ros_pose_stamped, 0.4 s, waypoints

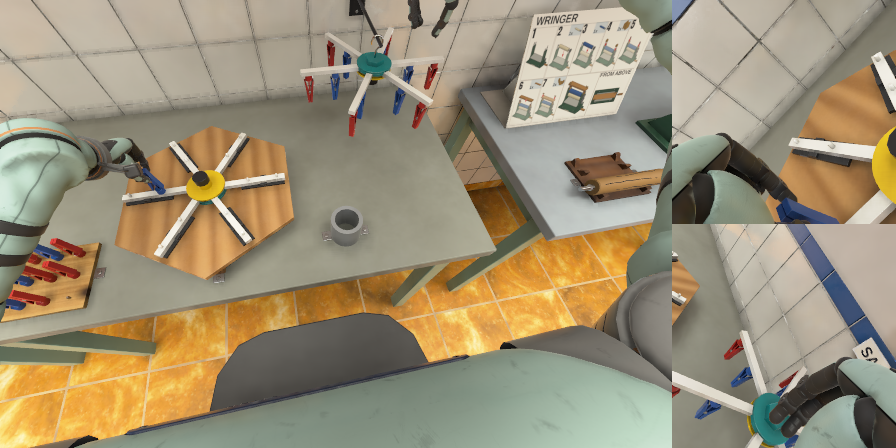R 580 -265 352, 0 0 -100, 82 57 0, 26, tips 13 20 105, 18 59 105, 3 59 105. L 518 291 154, 7 -1 -100, -100 -4 -7, 5, tips 13 -28 104, 13 -54 105, 5 -38 53. Base. Camera 107 -14 588, 46 -11 -88, -19 -98 2
right_pose: {position: {x: 0.5805, y: -0.2655, z: 0.3519}, orientation: {x: 0.465, y: 0.885, z: 0.000, w: 0.001}}
right_gripper: {position: 0.0261}
right_thumb: {thumb_x: 0.0127, thumb_y: 0.0200, thumb_z: 0.1047}
right_index: {index_x: 0.0177, index_y: 0.0587, index_z: 0.1050}
right_middle: {middle_x: 0.0031, middle_y: 0.0587, middle_z: 0.1055}
left_pose: {position: {x: 0.5177, y: 0.2915, z: 0.1544}, orientation: {x: -0.720, y: 0.693, z: -0.027, w: 0.022}}
left_gripper: {position: 0.0050}
left_thumb: {thumb_x: 0.0131, thumb_y: -0.0284, thumb_z: 0.1040}
left_index: {index_x: 0.0132, index_y: -0.0542, index_z: 0.1051}
left_middle: {middle_x: 0.0051, middle_y: -0.0378, middle_z: 0.0528}
base: {forward: 0.0000, left: 0.0000, turn_left: 0.000}

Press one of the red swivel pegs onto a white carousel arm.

right_pose: {position: {x: 0.5808, y: -0.2657, z: 0.3516}, orientation: {x: 0.465, y: 0.885, z: 0.000, w: 0.001}}
right_gripper: {position: 0.0259}
right_thumb: {thumb_x: 0.0129, thumb_y: 0.0204, thumb_z: 0.1047}
right_index: {index_x: 0.0177, index_y: 0.0588, index_z: 0.1050}
right_middle: {middle_x: 0.0032, middle_y: 0.0588, middle_z: 0.1055}
left_pose: {position: {x: 0.4987, y: 0.3438, z: 0.1721}, orientation: {x: -0.716, y: 0.697, z: -0.021, w: 0.019}}
left_gripper: {position: 0.0125}
left_thumb: {thumb_x: 0.0131, thumb_y: -0.0222, thumb_z: 0.1041}
left_index: {index_x: 0.0132, index_y: -0.0568, index_z: 0.1051}
left_middle: {middle_x: 0.0051, middle_y: -0.0371, middle_z: 0.0599}
